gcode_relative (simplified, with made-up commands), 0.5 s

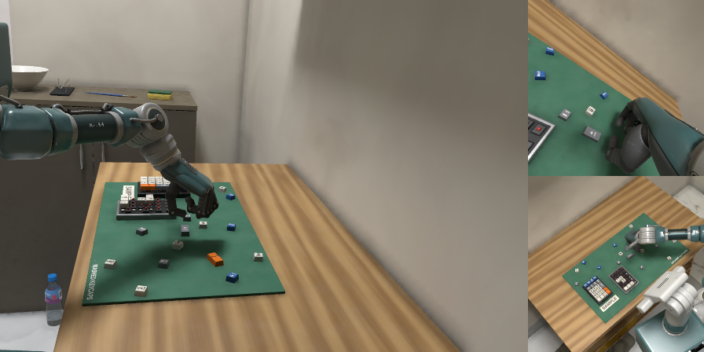R 566 -153 50, -5 0 -100, 100 9 -5, 8, tips 18 30 106, 18 64 108, 6 44 74, -10 40 66, -21 39 59. Base. Camera 634 -1065 463, 8 95 -32, 99 -5 9

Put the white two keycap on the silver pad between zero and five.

G91 G1 X115.0 Y-63.3 Z-6.3 A0.2 B-1.6 C-3.6 S8.6
